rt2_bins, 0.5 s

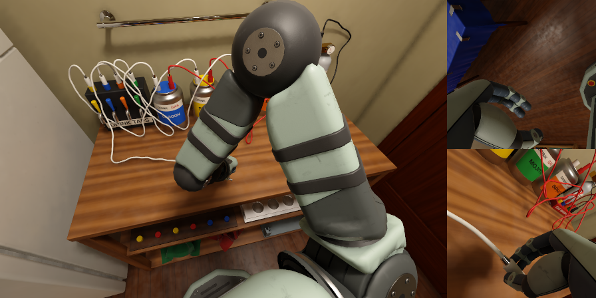R 401 -183 73, 0 -3 -100, 54 -84 2, 10, tips 12 28 104, 20 51 105, 6 51 105, -8 36 47. L 120 439 251, -32 -70 -63, 40 -71 58, 26, tips 13 -20 104, 20 -59 105, 5 -59 105, -8 -34 56. Base. Head -27 50. Camera 122 -34 583, 57 -30 -77, -46 -89 0

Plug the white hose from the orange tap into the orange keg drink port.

0 163 70 183 138 89 112 255 128 128 128 128 128 128 128 128 128 128 128 128 128 128 128 128 128 128 172 128 128 128 128 128 128 128 128 128 128 128 128 128 128 128 128 128
